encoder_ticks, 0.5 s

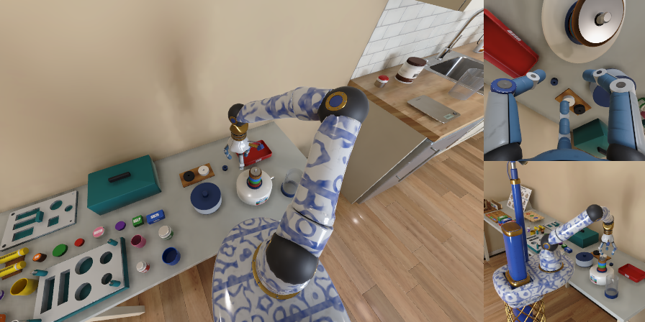R joints 47 50 64 109 -54 57 -73, 503 -4 175, 2 1 -100, -42 91 0, 67, tips 0 -41 146, 36 20 146, -36 21 146. Torso joints 574. Base. Head -17 53. Camera 11 130 830, 58 -17 -80, -29 -96 0
2586,2615,2777,3291,1429,2697,1216,67,0,-41,146,36,20,146,-36,21,146,574,0,0,2048,1858,2648

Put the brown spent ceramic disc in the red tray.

2825,2495,2912,3441,1514,2690,1183,67,0,-41,146,36,20,146,-36,21,146,574,0,0,2048,1858,2648
